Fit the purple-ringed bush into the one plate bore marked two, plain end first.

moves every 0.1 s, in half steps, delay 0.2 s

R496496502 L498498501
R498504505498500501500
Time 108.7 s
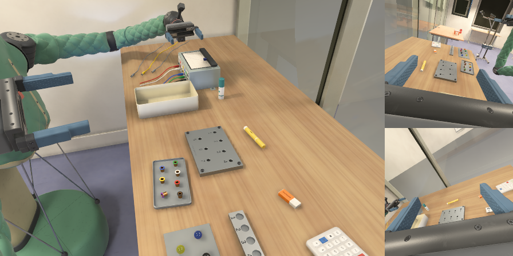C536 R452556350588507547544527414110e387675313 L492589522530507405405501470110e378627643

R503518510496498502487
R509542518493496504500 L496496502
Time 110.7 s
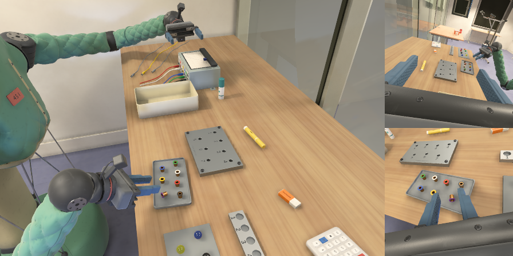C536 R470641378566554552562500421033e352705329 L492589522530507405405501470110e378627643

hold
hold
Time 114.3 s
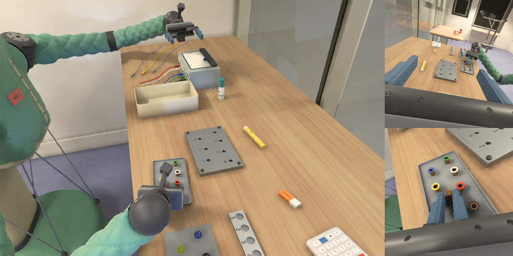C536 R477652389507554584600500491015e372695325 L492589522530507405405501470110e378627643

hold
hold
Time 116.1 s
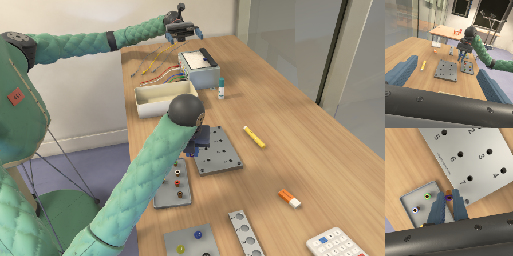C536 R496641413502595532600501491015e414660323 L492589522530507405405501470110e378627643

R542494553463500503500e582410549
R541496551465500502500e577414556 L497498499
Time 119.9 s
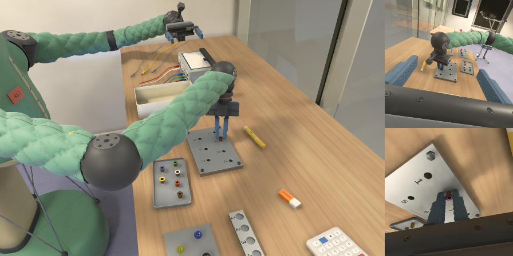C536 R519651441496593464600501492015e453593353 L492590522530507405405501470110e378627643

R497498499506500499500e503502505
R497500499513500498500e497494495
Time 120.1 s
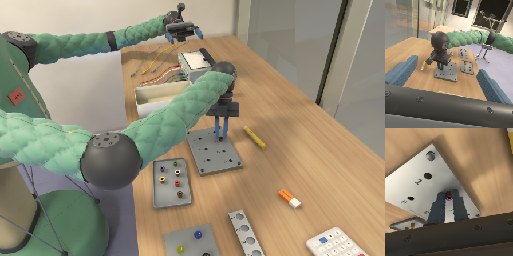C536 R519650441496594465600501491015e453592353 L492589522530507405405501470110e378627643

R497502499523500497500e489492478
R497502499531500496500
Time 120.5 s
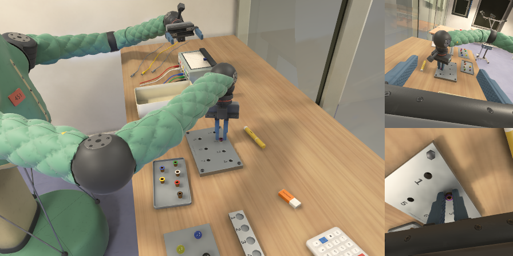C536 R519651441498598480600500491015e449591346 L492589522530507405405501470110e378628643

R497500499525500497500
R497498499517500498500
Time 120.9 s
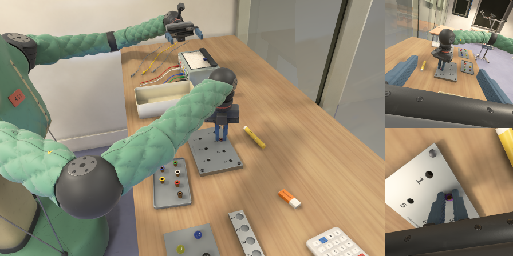C536 R519651441500600499600500492015e445596338 L492589522530507405405501470110e378628643

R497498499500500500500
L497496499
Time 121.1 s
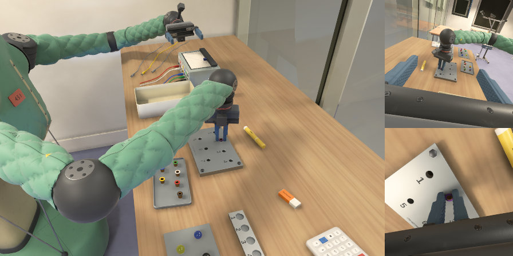C536 R519652441500600500600500492015e445596338 L492589522530507405405501470110e378628643

hold
hold
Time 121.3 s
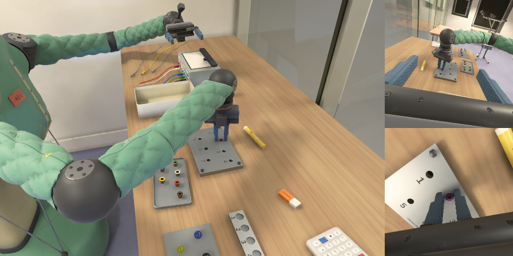C536 R519652441500600500600500492026e445596338 L492589522530507405405501470110e378628643

hold
hold
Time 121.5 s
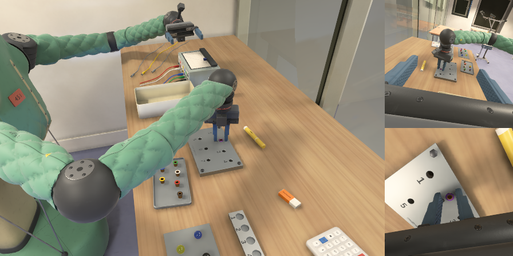C536 R519652441500600500600500492026e445596338 L492589522530507405405501470110e378628643

hold
R500498500
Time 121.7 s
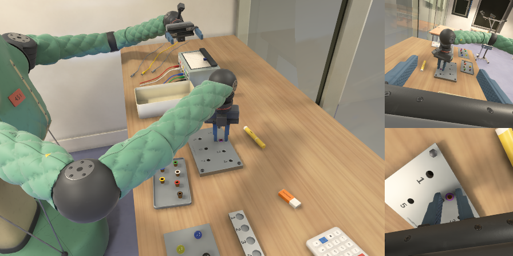C536 R519652441500600500600500492026e445596338 L492589522530507405405501470110e378628643

hold
hold
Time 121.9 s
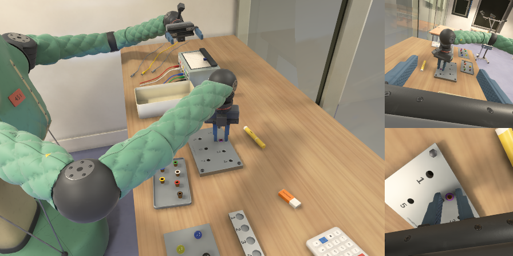C536 R519652441500600500600500492026e445596338 L492589522530507405405501470110e378628643

hold
R497488499500500500504
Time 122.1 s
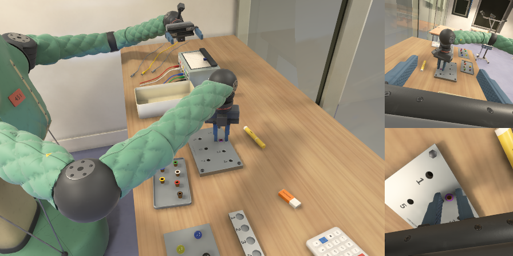C536 R519652441500600500600500492026e445596338 L492589522530507405405501470110e378628643

R497476499502500499522
R499460498508500498500
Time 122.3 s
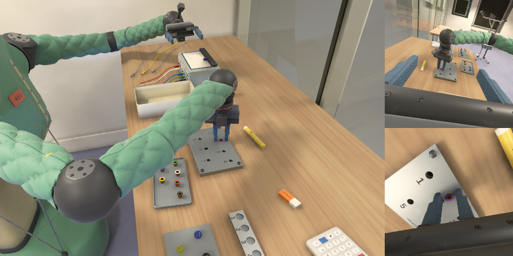C536 R519651441500600500600500492026e445596338 L492589522530507405405501470110e378628643

R499448498515500499540
R498444496524500499520
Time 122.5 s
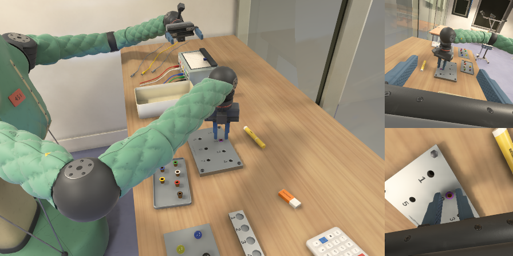C536 R519647441501600502600500492047e444595337 L492589522530507405405501470110e378628643

R498446496532500497520
R499446494537500497500
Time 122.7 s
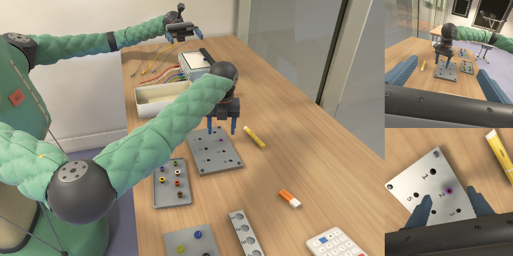C536 R519641441501599511600500492067e442594334 L492589522530507405405501470110e378628643

R497446495538500497519e475514463
R498448496538500497500
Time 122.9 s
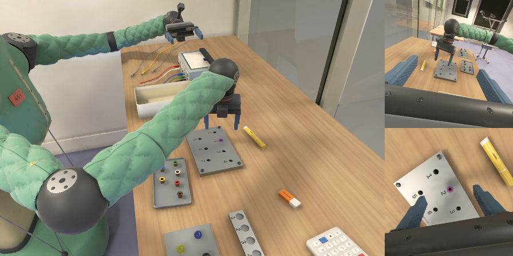C536 R519636441502597524600500492086e439596329 L492589522530507405405501470110e378628643

R498450496534500497505
R498462496526500498500
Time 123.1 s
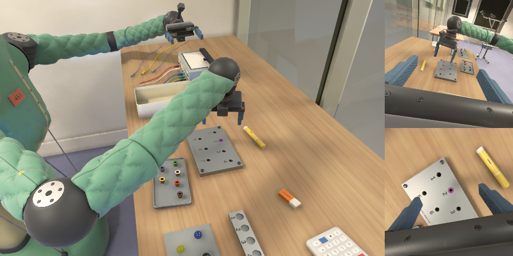C536 R519630440503593537600500492105e436597324 L492589522530507405405501470110e378627643

R498474496517500498500
hold
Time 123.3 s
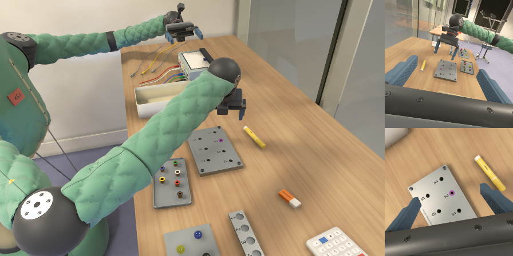C536 R519626440504589545600500492110e434598323 L492589522530507405405501470110e378627643

R498492501
hold
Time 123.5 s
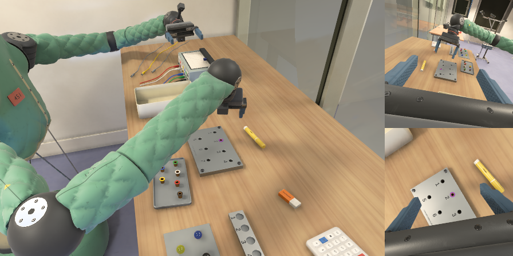C536 R519625440504587549600500492110e433599321 L492589522530507405405501470110e378627643

R497496499
hold
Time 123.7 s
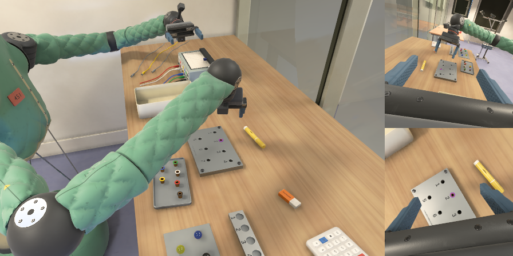C536 R519624440504587549600500492110e433599321 L492589522530507405405501470110e378627643

hold
hold
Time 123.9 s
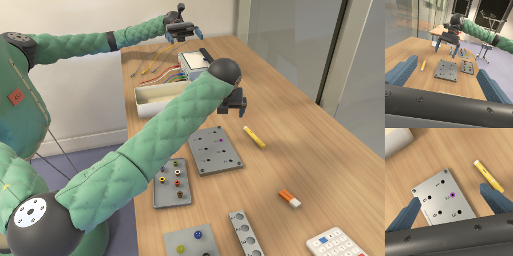C536 R519624440504587549600500492110e433599320 L492589522530507405405501470110e378627643

hold
hold
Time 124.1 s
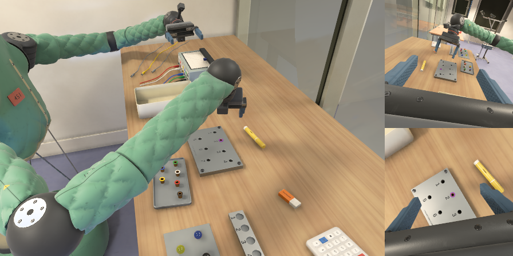C536 R519624440504587549600500492110e433599320 L492589522530507405405501470110e378627643

hold
hold
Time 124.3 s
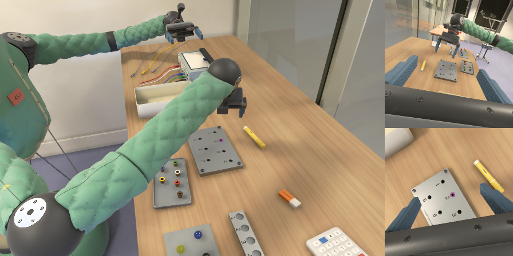C536 R519624440504587549600500492110e433599320 L492589522530507405405501470110e378627643

hold
hold
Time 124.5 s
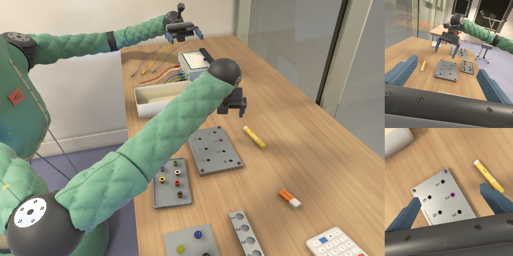C536 R519624440504587549600500492110e433599320 L492589522530507405405501470110e378627643

hold
hold
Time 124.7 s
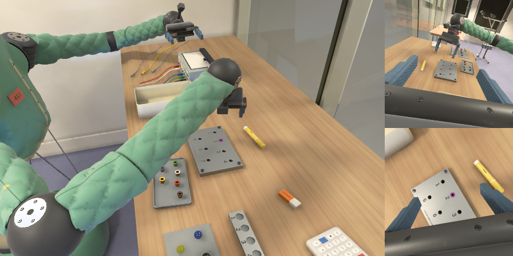C536 R519624440504587549600500492110e433599320 L492589522530507405405501470110e378627643

hold
hold
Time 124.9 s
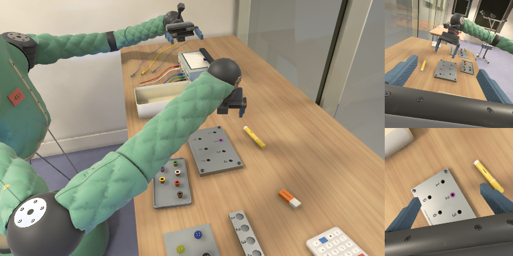C536 R519624440504587549600500492110e433599320 L492589522530507405405501470110e378627643

hold
hold
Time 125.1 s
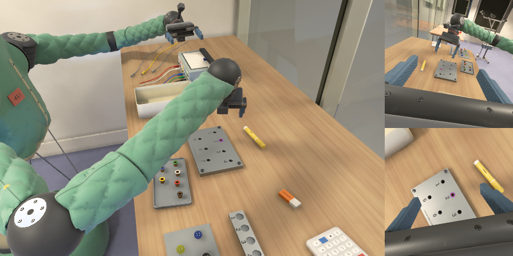C536 R519624440504587549600500492110e433599320 L492589522530507405405501470110e378627643

done
